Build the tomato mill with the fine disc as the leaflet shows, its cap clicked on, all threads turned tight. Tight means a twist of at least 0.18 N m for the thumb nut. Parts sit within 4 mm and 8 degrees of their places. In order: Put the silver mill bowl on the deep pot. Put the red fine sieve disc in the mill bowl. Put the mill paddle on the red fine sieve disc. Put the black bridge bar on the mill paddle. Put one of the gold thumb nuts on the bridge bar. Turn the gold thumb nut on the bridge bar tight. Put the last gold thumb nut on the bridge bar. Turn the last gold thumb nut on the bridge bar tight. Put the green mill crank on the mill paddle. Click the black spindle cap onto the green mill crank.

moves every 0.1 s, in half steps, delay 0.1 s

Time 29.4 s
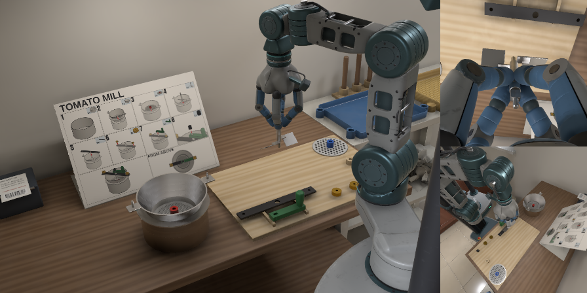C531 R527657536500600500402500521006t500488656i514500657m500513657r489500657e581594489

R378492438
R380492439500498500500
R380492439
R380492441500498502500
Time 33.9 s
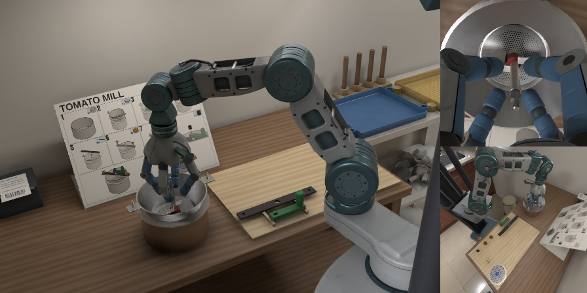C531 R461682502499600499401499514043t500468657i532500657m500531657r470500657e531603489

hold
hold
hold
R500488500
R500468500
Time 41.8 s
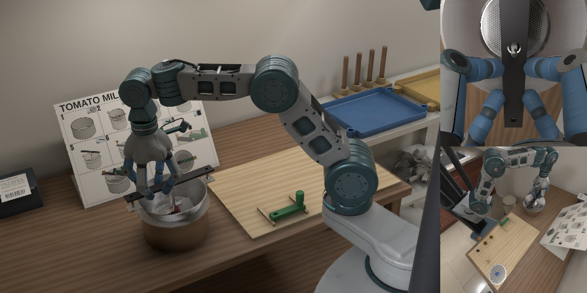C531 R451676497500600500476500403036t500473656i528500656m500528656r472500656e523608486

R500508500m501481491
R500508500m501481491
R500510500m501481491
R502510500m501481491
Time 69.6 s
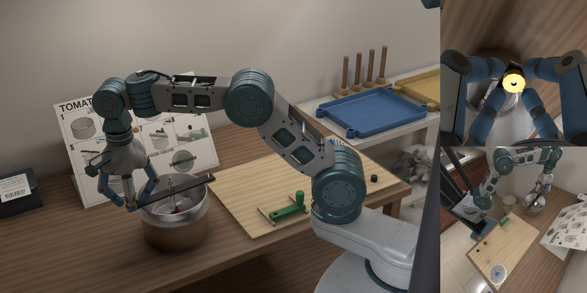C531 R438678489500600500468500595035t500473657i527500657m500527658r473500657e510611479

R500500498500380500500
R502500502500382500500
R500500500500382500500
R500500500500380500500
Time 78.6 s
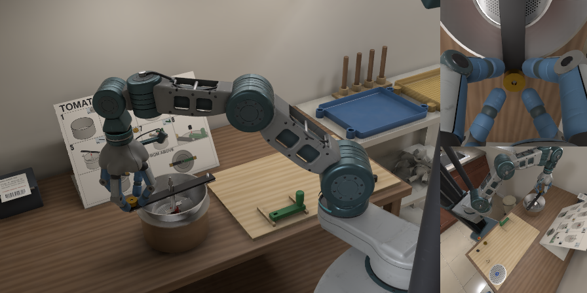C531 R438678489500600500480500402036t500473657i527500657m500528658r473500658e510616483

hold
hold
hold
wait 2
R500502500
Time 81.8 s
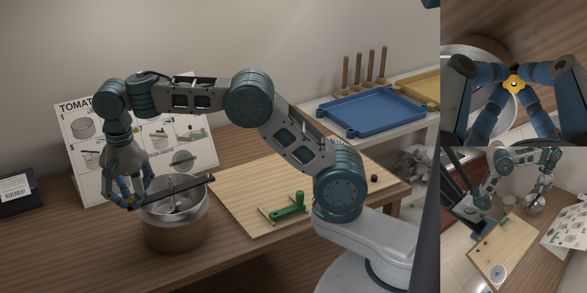C531 R438678489500600500445500583020t500481656i520500657m500520657r481500657e510612480

R500498500500550500500
R500496500500548500500
R500496500500548500500
R500498500500548500500
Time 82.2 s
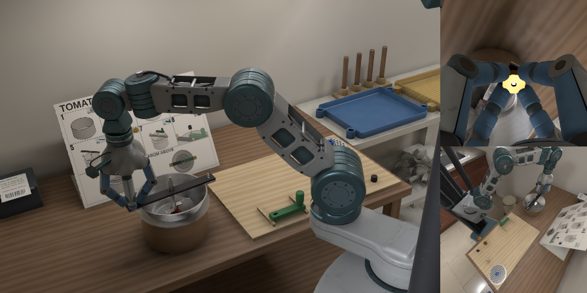C531 R438678489500600500481500598020t500481656i520500657m500520657r481500657e510611479

R502498498500548500500
R502498498500548500500
R502498500500548500500e502502502
R502498500500548500500
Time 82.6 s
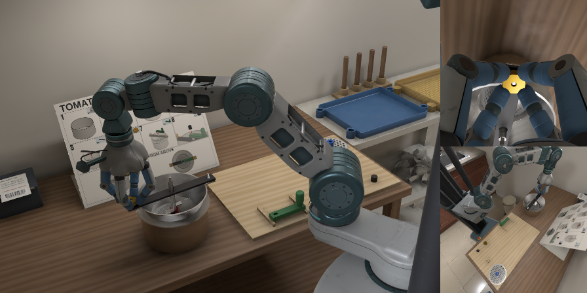C531 R438678489500600500515500599020t500481656i520500657m500520657r481500657e510610478

R502498500500548500500
R502498498500548500500
R500498498500550500500
R502498498500542500500
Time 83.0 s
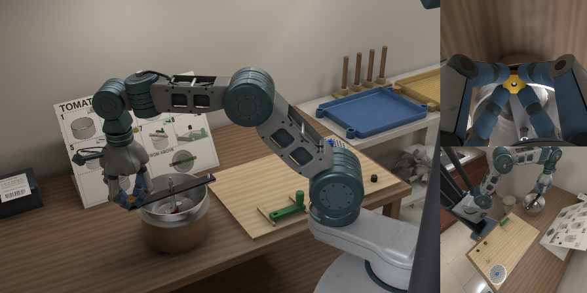C531 R438678489500600500547500588019t500481656i520500657m500519657r481500656e510610478

R502498498500530500500
R502498498500520500500
R502498498500518500500i475501485r523501487
R502496498500518500500
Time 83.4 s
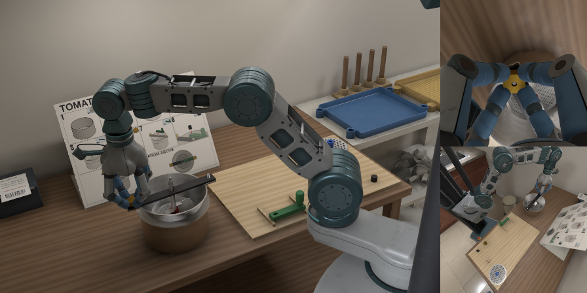C531 R438678489500600500566500575019t500481656i520500657m500519657r482500656e510610477

R502496498500516500500
R502498498500516500500
R502498498498518500500
R502498498498518500500
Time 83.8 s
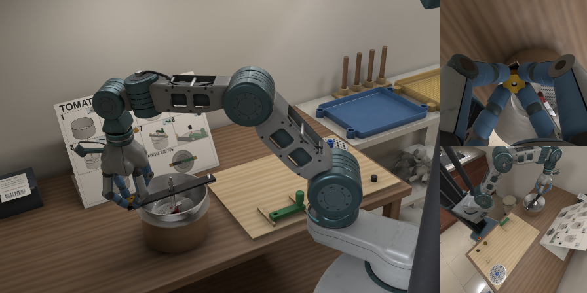C531 R438678490499600500574500567019t500481656i520500657m500519657r482500656e510609477

R502498500500500500500
hold
hold
hold
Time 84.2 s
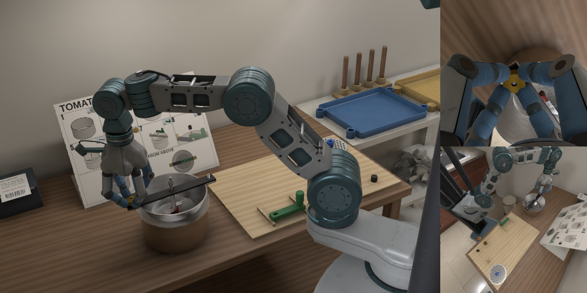C531 R438678490499600500576500565019t500481656i520500657m500519657r482500656e510609477

hold
Rt500513493m501476486r522501488
Rt500507497i488500494m501488494r511500495
Rt500499500i501500500m500501500r499500500
Rt500498500i502500500m500502500r498500500
Rt500496500i504500500m500504500r496500500
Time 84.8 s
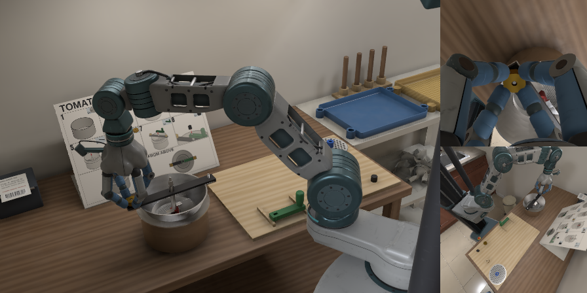C531 R438678490500600500576500564022t500479657i522500657m500521657r481500657e510609477

Rt500493500i507500500m500508500r492500500
R500500500t500492501i507500500m500508500r492500501
Rt500495501i505500500
Ri502500500
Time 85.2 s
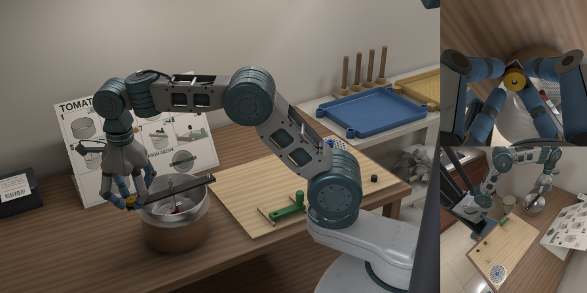C531 R438678489500600500577500564037t500472657i529500657m500528657r473500657e510609477

Rr498500500
R500498500
R500484500r499500500
R502462500
R523444507500490500500
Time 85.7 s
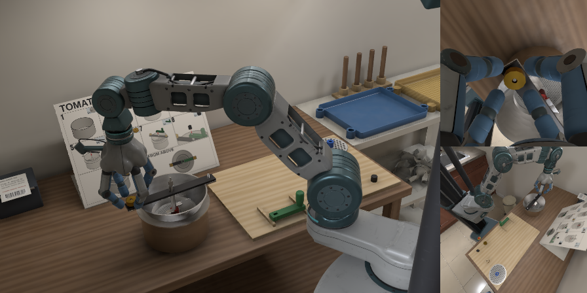C531 R438676490499600500577500564040t500471657i530500657m500530657r471500657e510609477

R556436516500474498500
R590446528500460498500
R613466535500448500500
R624486540498442500500
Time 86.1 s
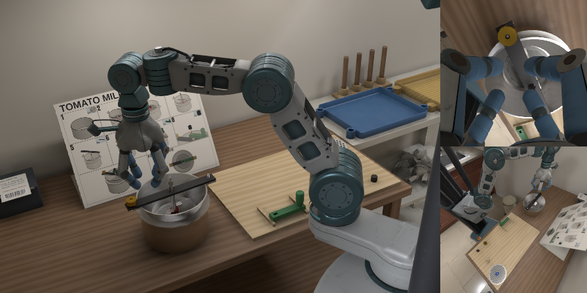C531 R451665494500600500561500579040t500471657i530500657m500530657r471500657e519603478

R628498541498442498500
R628506541500442498500
R629510539500442498500
R628512541498440498500
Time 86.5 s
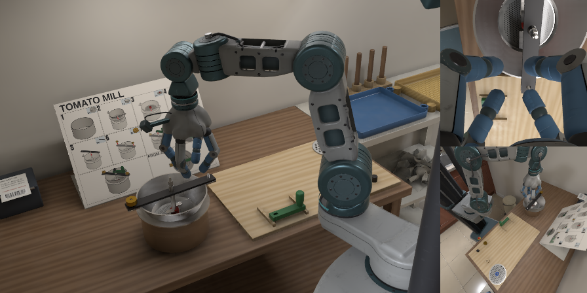C531 R477664502499600501524500597040t500471657i530500657m500530657r471500657e544595483

R626514540498440498500e612492514
R626514540498442498500
R629512539500442498500
R627512538500442498500
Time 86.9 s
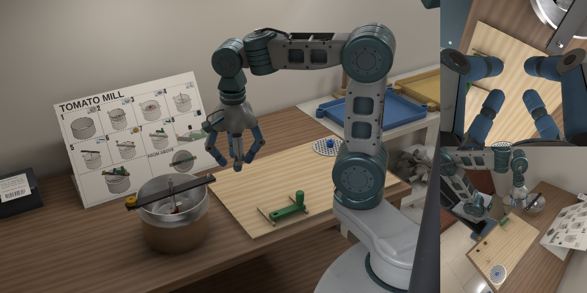C531 R504667511499600500482500598040t500471657i530500657m500530657r471500657e568593485

R627514538500442498500
R626514540498442498500
R626512540498442498500
R624512540500442498500
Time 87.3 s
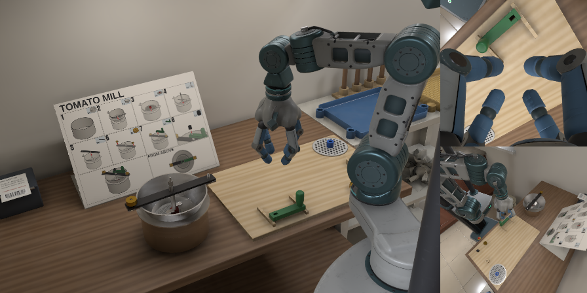C531 R530670519499600500443500582040t500471657i530500657m500530657r471500657e589594482

R624514540500442498500
R624518540500442498500
R622526539500442498500
R619538537500444498500
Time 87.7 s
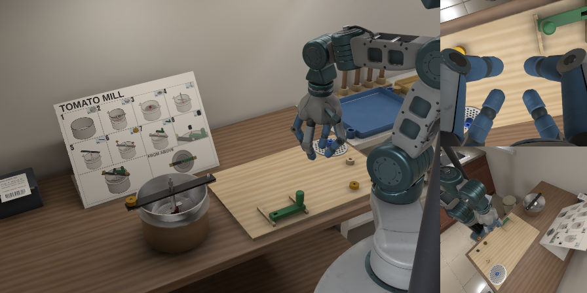C531 R557673527499600500414500552040t500471657i530500657m500530657r471500657e604595476

R615552536500446498500
R595568531500456498500
R569580523500468498500
R540576513500480498500
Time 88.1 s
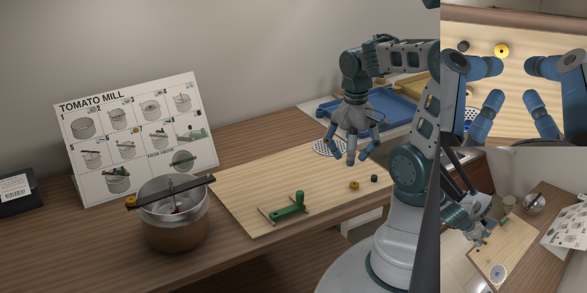C531 R578685534500600499402500519040t500471657i530500657m500530657r471500657e609594474

R517560506e499496531
R503538503
hold
hold
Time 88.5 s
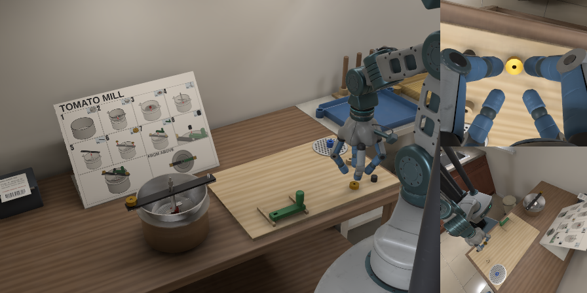C531 R582696535500600499401500513040t500471657i530500657m500530657r471500657e609593480

hold
hold
R500516500
R500530500e501500523
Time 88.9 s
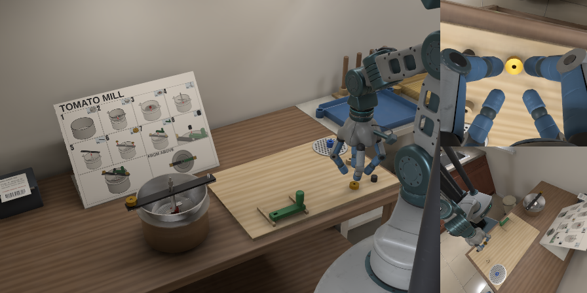C531 R582697535500600500401500513040t500471657i530500657m500530657r471500657e608593480

R500540502e501500531
R500542500e497502530
R498538500e494502525
R498530500
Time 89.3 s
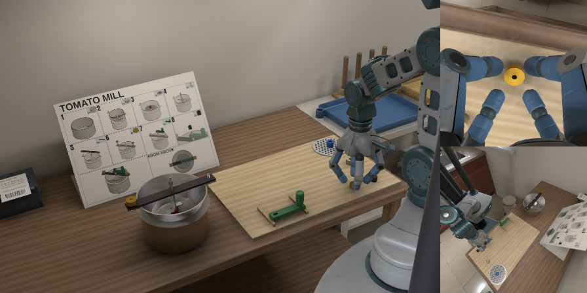C531 R582705535501600499401501513040t500471657i530500657m500530657r471500657e608593486

R502516500
hold
hold
hold
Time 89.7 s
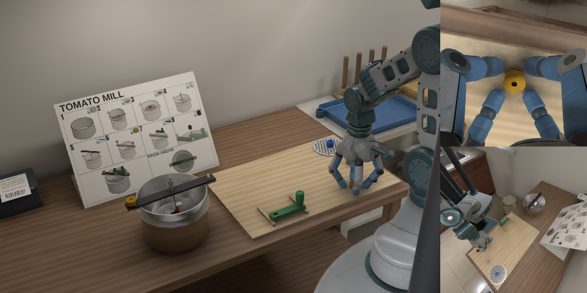C531 R582708535500600500401500513040t500471657i530500657m500530657r471500657e607594489

Rt500505500i495500500m500496500r504500500
hold
Rt500505500i495500500m500496500r505500500
Rt500505500i495500500m500496500r505500500
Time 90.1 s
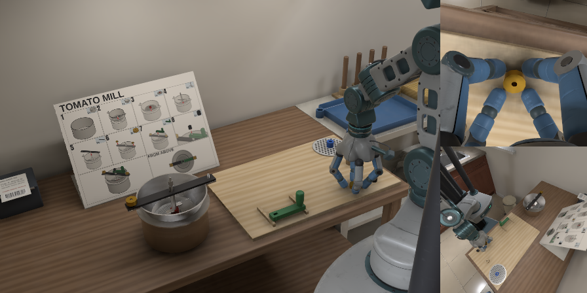C531 R582708535500600500401500513032t500475657i526500657m500527657r474500657e607594489

Rt500505500i495500500m500496500r504500500
Rt500505500i495500500m500496500r505500500
Rt500505500i495500500m500496500r505500500
Rt500501500i499500500m500499500r501500500
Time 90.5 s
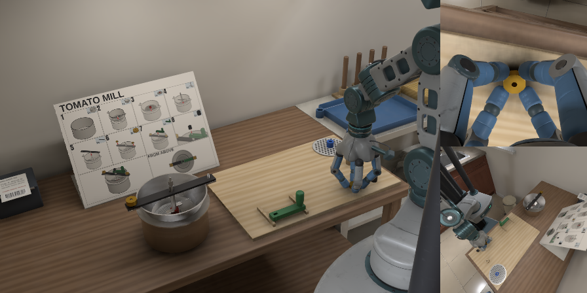C531 R582708535500600500401500513023t500480658i521500658m500523657r479500658e607594489

Rt500505497i491500496m500491496r508500496
Rt500511494i483500491m500483491r516500491
Rt500515492i477500487m500478488r522500488
hold
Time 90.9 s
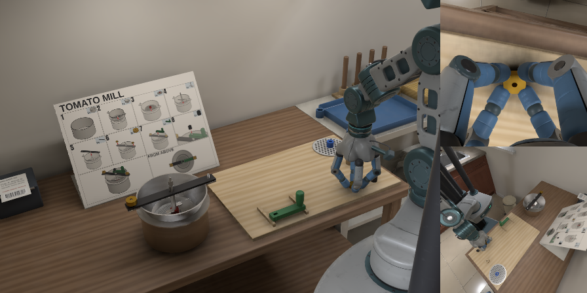C531 R582708535500600500401500513020t500482657i520500657m500521657r480500657e607594489

R496488499500498500500t500513493
R492468498500494500500i479500488
R471450494500480500500
R438442486500460500500
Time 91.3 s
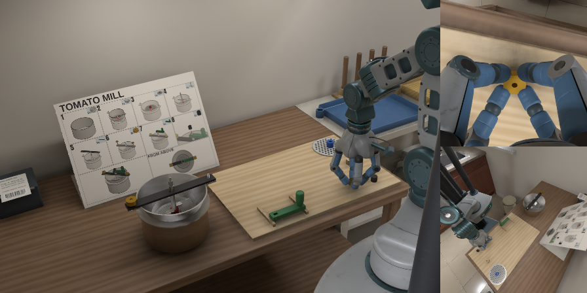C531 R581704535500600500400500510019t500482656i519500657m500521657r481500657e608594487

R408442480500440500500
R391444474500428500500
R385450473500424500500
R381454472498422500500
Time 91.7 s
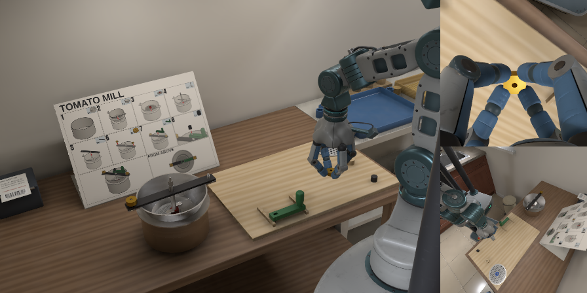C531 R562692530500600501406501466019t500482656i519500657m500521657r481500657e606593484

R379456471498420502500
R379456471500420502500
R381458472500420500500
R379458471500420500500
